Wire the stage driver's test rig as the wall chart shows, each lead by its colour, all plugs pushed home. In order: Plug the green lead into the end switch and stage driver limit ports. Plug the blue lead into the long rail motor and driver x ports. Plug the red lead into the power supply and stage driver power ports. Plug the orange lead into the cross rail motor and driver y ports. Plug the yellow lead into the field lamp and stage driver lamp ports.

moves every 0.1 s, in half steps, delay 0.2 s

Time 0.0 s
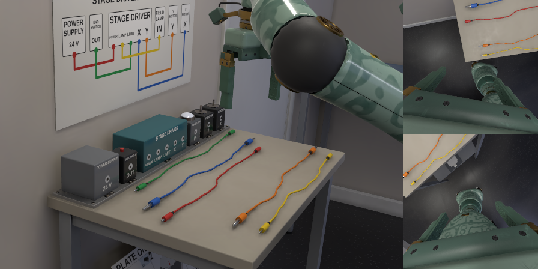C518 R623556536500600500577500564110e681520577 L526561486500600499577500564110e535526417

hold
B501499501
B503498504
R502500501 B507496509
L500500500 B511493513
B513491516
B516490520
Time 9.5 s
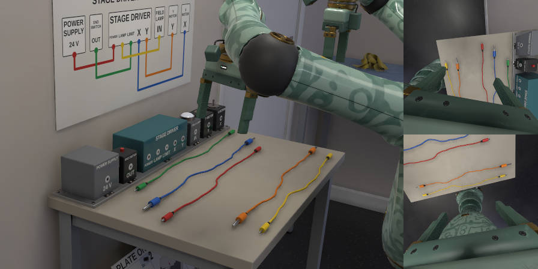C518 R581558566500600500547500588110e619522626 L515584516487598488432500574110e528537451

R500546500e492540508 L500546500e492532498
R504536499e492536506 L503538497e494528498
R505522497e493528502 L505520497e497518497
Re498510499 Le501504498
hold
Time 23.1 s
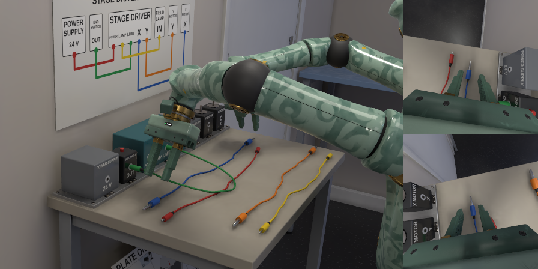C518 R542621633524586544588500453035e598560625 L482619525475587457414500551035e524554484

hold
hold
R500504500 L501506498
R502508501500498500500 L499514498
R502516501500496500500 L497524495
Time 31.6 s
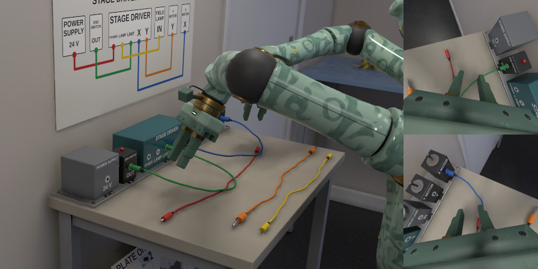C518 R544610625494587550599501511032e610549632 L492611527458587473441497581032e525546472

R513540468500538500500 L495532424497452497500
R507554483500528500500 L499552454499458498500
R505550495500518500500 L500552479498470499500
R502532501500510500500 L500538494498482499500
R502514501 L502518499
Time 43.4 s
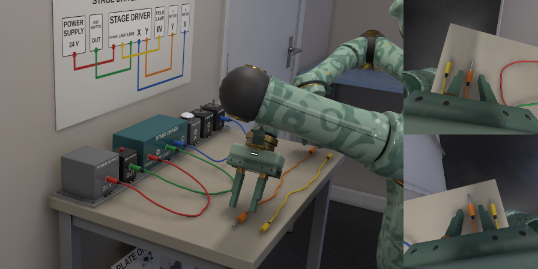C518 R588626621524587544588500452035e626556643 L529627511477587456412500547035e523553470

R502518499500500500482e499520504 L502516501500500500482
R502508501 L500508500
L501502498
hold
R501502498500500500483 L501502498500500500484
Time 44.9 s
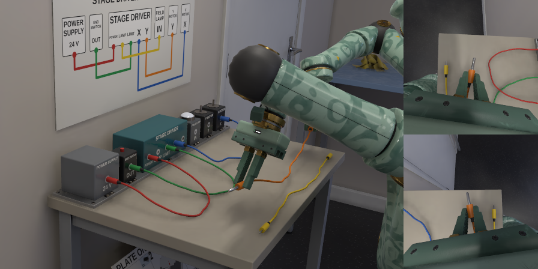C518 R581611624508587549599501483014e632548642 L527612519463587467432499573013e527542473

R421498523501448504500 L470500614507552504500
R421500521501448504500 L470500614507552504500
R423500522498448506500 L470500614510554503500
R423500522496448505500 L471500617510554501500
R423500522498448506500 L471500617510552501500
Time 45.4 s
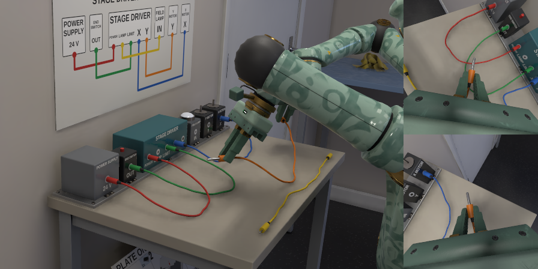C518 R560610630481587546595504532014e631549643 L518612551450586493474493596013e529543487

R423500524498446506500 L469500616508552500500
R423504522497446503500 L468502612508552500500e498542530
R425508522497448503500 L470504606508552500500e497550532
R433518523497454503500 L468518584508548500500
R445526520497458503500 L466528561506542500500
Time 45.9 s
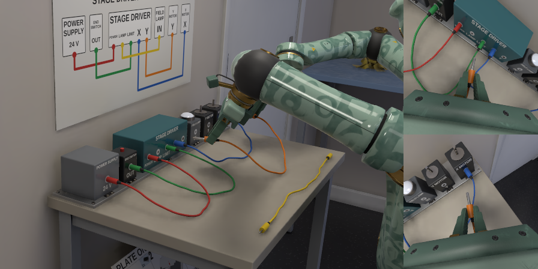C518 R539611637459587529567507573014e630556644 L510612582454586522523487596013e530553498

R460528516499468504500 L469530535504530499500
R476526510499480502500 L477526516502520499500
R491516504 L488516505
hold
hold
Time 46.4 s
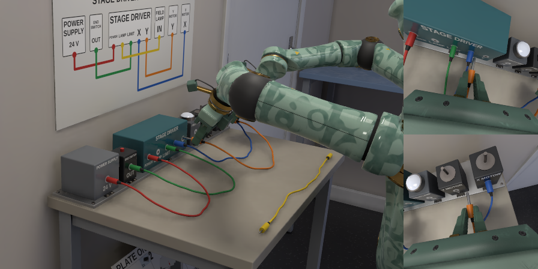C518 R529617641453586517547509588014e626562644 L503619592463586536546484587013e529562500

hold
hold
hold
R495502495 L502502507
R491504489500498500500 L506504514
R485508485 L509506521501500502500
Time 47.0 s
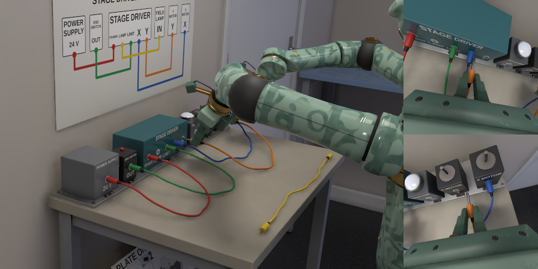C518 R529617640452586517547509588014e626562644 L503619592463586535546484587013e529562501

R485510481 L507508525
R483510481501500502500 L509510527
R483508481 L509510527
R486506490 L503506519
R488502497 L495502511
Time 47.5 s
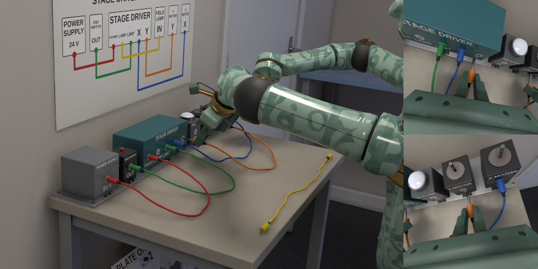C518 R524620636452586517546509588014e621563642 L505622599462585536546484587013e532565508

R489500501 L492498508
R491498504 L492498506
R488498507 L488498507
R483498508 L483498508
R483498510 L481500509
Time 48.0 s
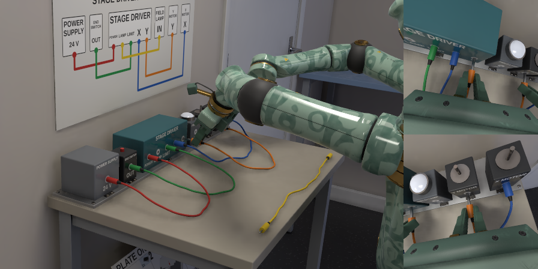C518 R520621636452586517546509588014e618564641 L503622602462585536546484587013e534567511

R483498510 L481500509
R478500512 L478500512
R478500512 L476500512
R473500515 L473500515
R468500518 L468500518503500505500
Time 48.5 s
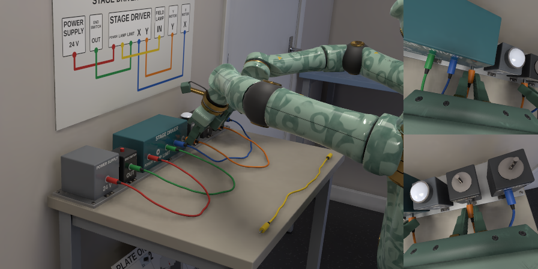C518 R517621638453587516546509588014e615564639 L500622603463586535546484588013e536568514

R470500517 L471500515
hold
hold
R493498504501500502500 L493498504501500502500
R500498500500500500512 L498498501500500500513
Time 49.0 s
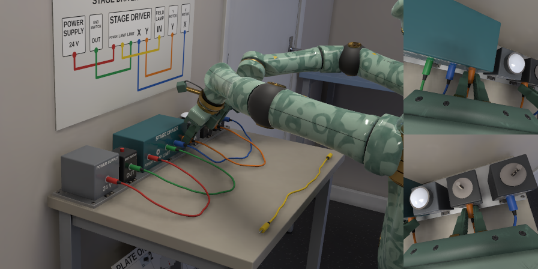C518 R515621639453587516547509588014e612565637 L497622605463586535546484588013e539570517

L500498500
R500500500
hold
R502496499 L502496499
R507488496500502500500 L510486494500498500500
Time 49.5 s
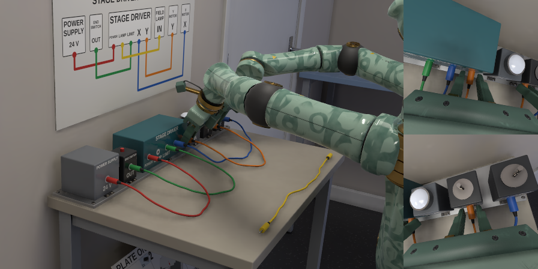C518 R515621639453587516546509588026e612565638 L497622605463586535545484588026e538569517

R517476490500506500500 L518472486500494500500
R538460482500514500500 L535456466499484502500
R561450476502524501500 L548448441498472501500
R581460471502536501500 L552462413498464501500
R592478470502544499506 L548484391496458501506
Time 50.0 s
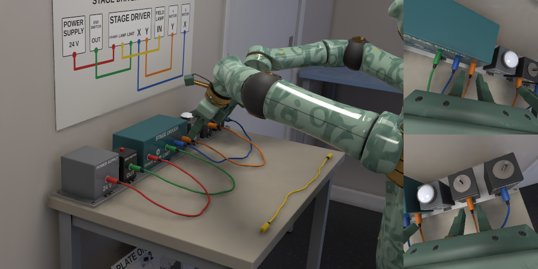C518 R521615637455587520553509584026e616561639 L502615600459586531538485591026e536563512

R594490468503548497500 L543496383494454500500
R598496470501550496500 L544498381492452500500e490460454
R599498472501550496500 L546498380492452498500e494468457
R597496471501550496500 L546498380492454498500e496468457
R597498471502550494500 L545498378492452498500e497470458
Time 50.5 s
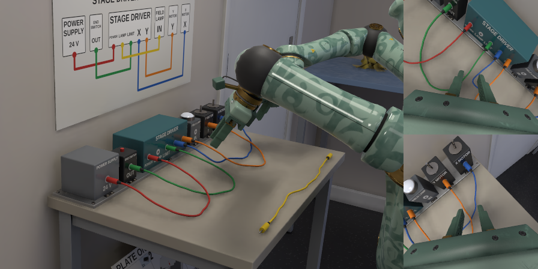C518 R549610628470587540586507551032e627550642 L517611567450586507494489599032e530546494

R597496471502550494500 L545496378492452498500e498472456
R600498470502550494500 L546498380492452498500e496480455
R600496470502550494500 L546498380493452496500e495488453
R597498471500550494500 L546498380493454496500e492496448
R596498471499550496500 L546498380493452496500
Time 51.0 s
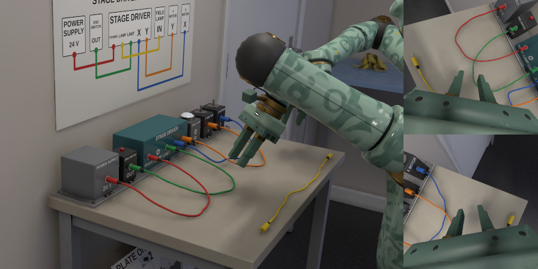C518 R575610620494587549600503507032e630545641 L529611534454587481452494587032e529540480

R593508472501550496500 L546502382493450496500
R582522475501548496500 L543510392493452496500
R553544482499542496500 L533538422495456496500
R527562491499534496500 L519562454497462497500
R509556496499522498500 L507558481499472498500
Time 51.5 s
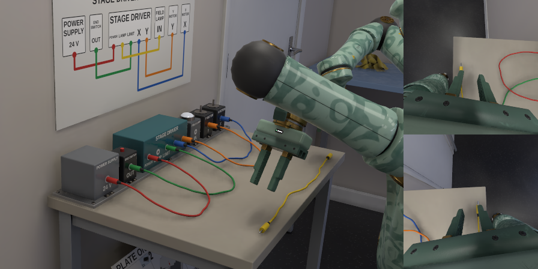C518 R597615613517587547593501464032e631548642 L540615505469587460419498559032e525544466

R502536499498512499500 L504540495499484498500
R502516499500506500500 L503520497500492500500
R502504499 L502506499
L502500501500500500500
hold
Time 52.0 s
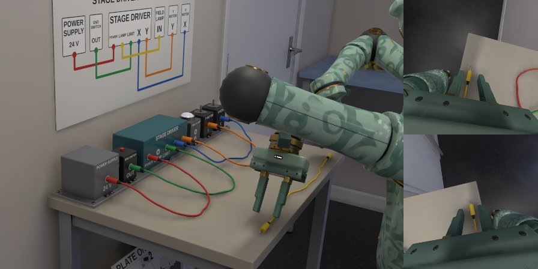C518 R598624613524586544588500453032e627555643 L541624502476587456411500546032e523552466

R502500501 L500500500
R502506501 L501506498
R504514501 L501514498
R503522503 L501524498
R501526502 L501530498
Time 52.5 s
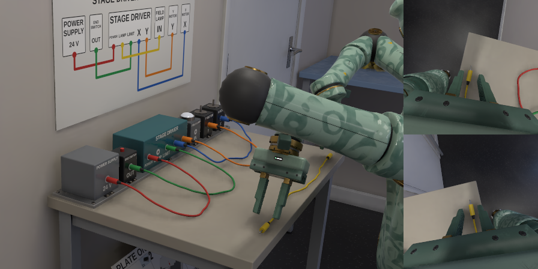C518 R598625613524586544588500453032e627556643 L541626502477587456411500547032e522553467

R502524501 L501524498
R502518501500500500482 L501516498500500500482
R500508500e501516504 L501508498
Re503512505 L500502500
hold
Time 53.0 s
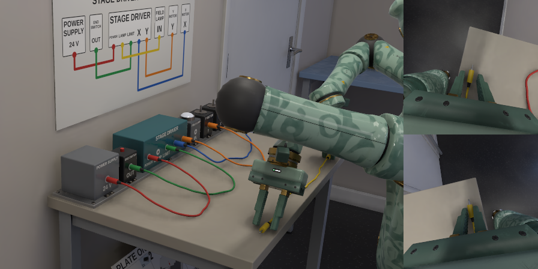C518 R598631613524586544588500453014e626560644 L541632502477586455411500546014e521557468

R501500498499498502486 L500500500500500500485
hold
R502498501 L500498500502502501500
R502484501498496499500 L500486500502506501500
R500464500500492500500 L500466500500510500500
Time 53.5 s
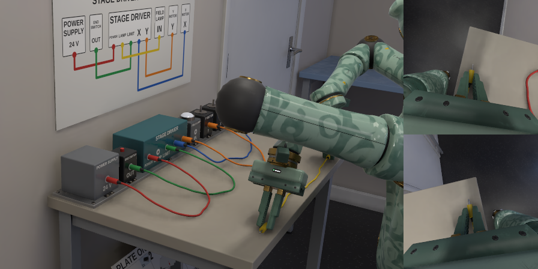C518 R598631613523587544589501454010e627560644 L541632502476586456412500547010e521557468

R498434499500484500500 L499434502500518500500
R489412501501474498500 L493412509500526500500
R460420503501462498500 L474420532498538499500
R427444506500452500500 L452444559498548499500
R401472512500448500500 L434474579500552500500
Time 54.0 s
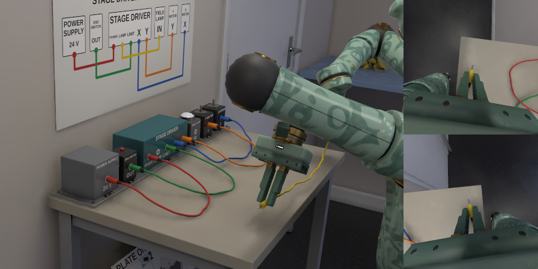C518 R595614614513587548596500473010e631548642 L538615505467587462424500565010e526543465

R388490512502448501500 L429492588502552501500e503496528
R382498512501446502500 L426498591501554502500e498506529
R383500510499446502500 L426500591501554502500
R385502511499446502500 L426500591502552501500
R383500510499446502500 L424500593504554501500
